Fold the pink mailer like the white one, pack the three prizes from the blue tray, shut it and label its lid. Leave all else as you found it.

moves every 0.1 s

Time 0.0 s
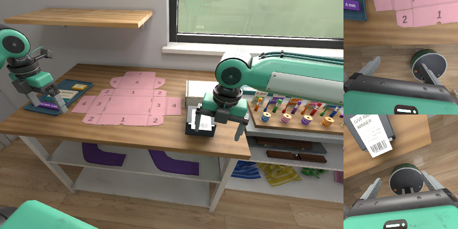C542 R534597333500600499595500469110e618541291 L397589356500600501595500468110e348563281 E519541

R501499499 L501499499
B501503501
B503509503
L499499499 B505518506
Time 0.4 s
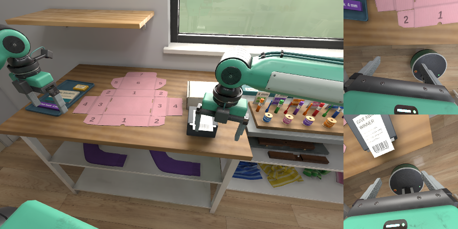C542 R534597333500600499595500469110e618541291 L396589356500600501595500468110e348563282 E519541

B508528510
B511538513
B513545516
B514551518
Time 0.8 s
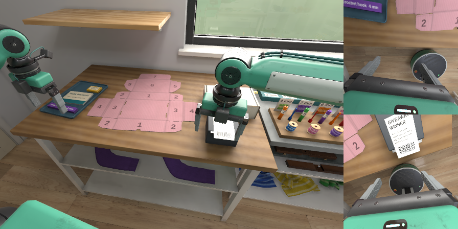C542 R534597333500600499595500469110e620541289 L396589356500600500595500468110e350563281 E519541

B516557520
B517562521
B518565523
B518566523
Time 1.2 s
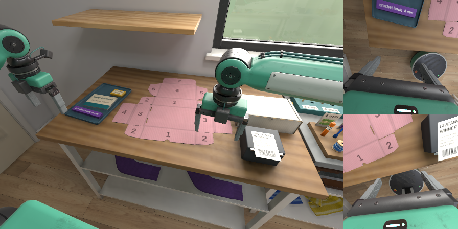C542 R534597333500600499595500469110e622541288 L397589356500600500595500468110e352563281 E519541

B518567524
B518566523
B518563522
B517559521
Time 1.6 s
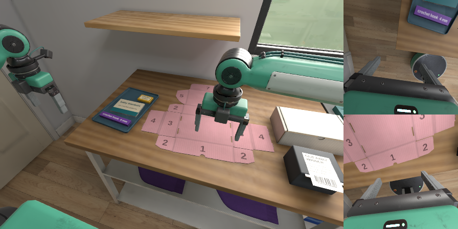C542 R534597333500600499595500469110e622541288 L397589356500600500595500468110e352563280 E519541

B515555519
B513548517
B512541515
R501499498 B510532512
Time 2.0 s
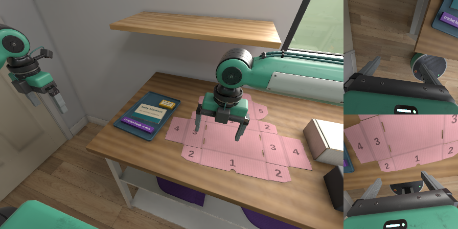C542 R535597333500600499595500469110e621541289 L397589356500600500595500468110e351563281 E519541

B507524508
B504515505
hold
hold
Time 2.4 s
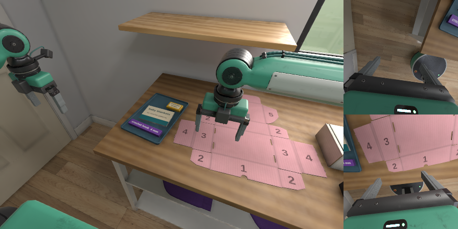C542 R535597333500600499595500469110e619541291 L397589356500600500595500468110e349563281 E519541

hold
hold
hold
hold
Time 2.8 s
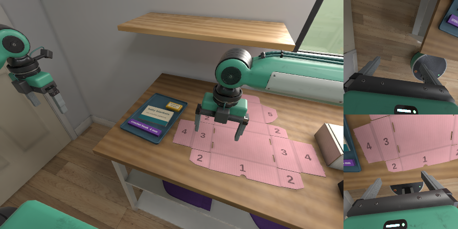C542 R534597333500600499595500469110e618541291 L397589356500600500595500468110e348563281 E519541

hold
hold
E497501
E480508
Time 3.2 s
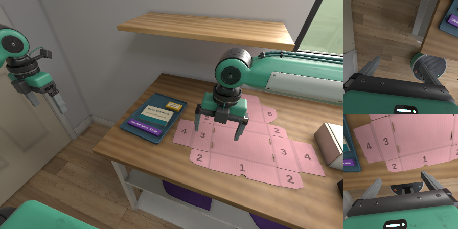C542 R533597333500600499595500469110e618541292 L396589355500600500595500469110e348563280 E518542

E454517
E431526
E427527
E446520
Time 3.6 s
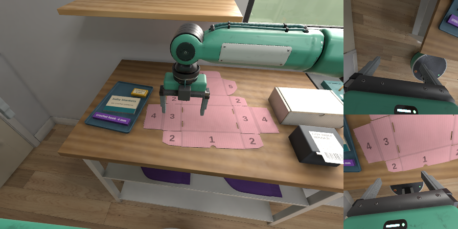C548 R505595339500600499600500495110e597539322 L366587324500600500600500494110e339561240 E503547

hold
hold
hold
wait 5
L501499499
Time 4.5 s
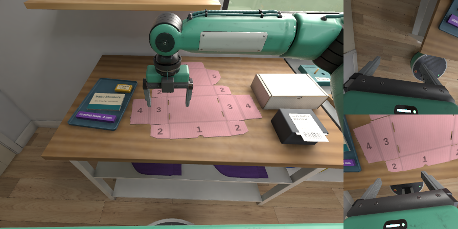C549 R497594339500600499600500502110e590538328 L360586315500600500600500501110e339561229 E499549

L501500499
L501501498500499499500
L501501498
L501501498501498499500
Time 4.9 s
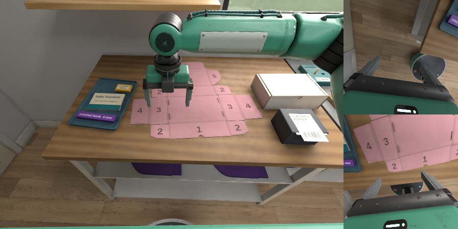C549 R497594339500600499600500502110e590538328 L360587315501600501600499502110e339561228 E499549

L502502498501498499500
L503503498501498498500e501505499
L503503498501498498500e501507499
L503503498501497498500e501507500
